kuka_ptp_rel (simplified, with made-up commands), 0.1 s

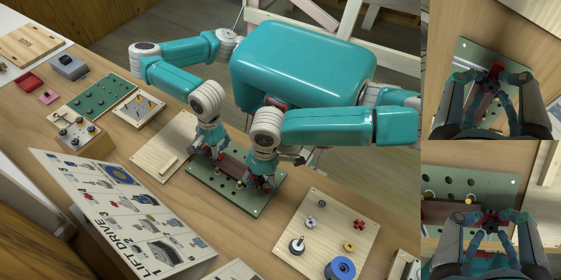R joints 110 42 -68 102 108 -97 -145, 420 -67 65, -1 -1 -100, -64 -77 2, 40, tips 0 -27 123, 27 0 123, 0 27 123, -26 0 123. L joints 137 50 -105 107 -53 71 140, 420 97 65, 0 0 -100, 35 93 0, 40, tips 0 27 123, 26 0 123, 0 -27 123, -27 0 123. Torso joints 231. Base. Camera 768 258 735, -44 -42 -79, -61 79 -7

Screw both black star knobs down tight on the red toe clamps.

R: GRIP(40.7)
L: GRIP(40.0)
